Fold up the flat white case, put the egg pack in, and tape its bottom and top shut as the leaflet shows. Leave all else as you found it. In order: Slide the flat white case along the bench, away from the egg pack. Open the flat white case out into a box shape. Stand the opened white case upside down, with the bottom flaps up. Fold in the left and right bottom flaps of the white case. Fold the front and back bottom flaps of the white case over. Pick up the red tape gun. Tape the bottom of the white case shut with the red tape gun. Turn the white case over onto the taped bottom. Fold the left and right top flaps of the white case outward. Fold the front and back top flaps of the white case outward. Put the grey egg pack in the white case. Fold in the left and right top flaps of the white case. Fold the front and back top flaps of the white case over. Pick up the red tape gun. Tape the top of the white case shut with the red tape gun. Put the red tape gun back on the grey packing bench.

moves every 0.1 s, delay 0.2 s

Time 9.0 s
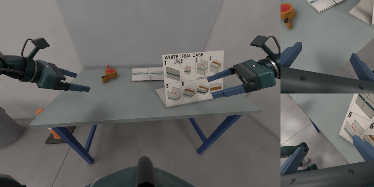C538 R569548324429564529539502592110e635554251 L442549336545563563572516433110e377563261

hold
R500498500 L500498500
R500493500e500493500 L500493500e500493500
R500486500e500485499 L500486500e500485499
R500479500e500479499 L500479500e500479499
R500475500e500477501 L500475500e500476501
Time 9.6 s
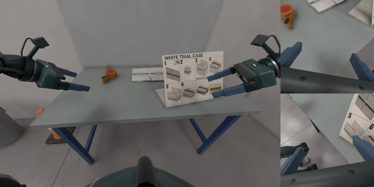C538 R569548324429564529539502592110e635554251 L442549336545563563572516433110e377563261

R500472500e499477503 L500472500e500475503
R500474500e499478502 L500474500e500476502
R500476500e500477501 L500477500e500477501
R500478500e500478500 L500479500e500478500
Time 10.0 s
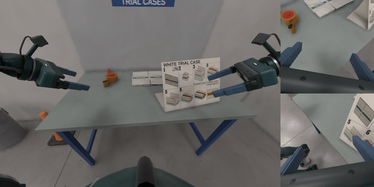C538 R569546324429564529539502592110e635554252 L442548336545563563572516433110e377563262

R500481500e500479499 L500480500e500480499
R500479500e500478499 L500478500e500478500
R500479500e500478500 L500479500e500479500
R500479500e500479500 L500480500e500479500
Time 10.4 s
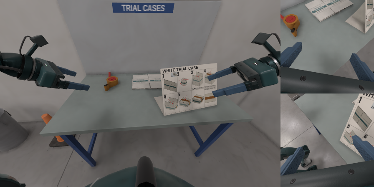C538 R569546324429564529539502592110e635554252 L442548336545563563572516433110e377563262

R500481500e500479499 L500481500e500480499
R500485500e501480496 L500485500e500482497
R500491500e501486496 L500491500e500488497
hold
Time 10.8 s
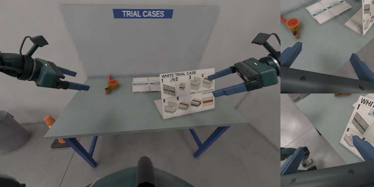C538 R569547324429564529539502592110e635554251 L442549336545563563572516433110e377563261

hold
hold
hold
hold
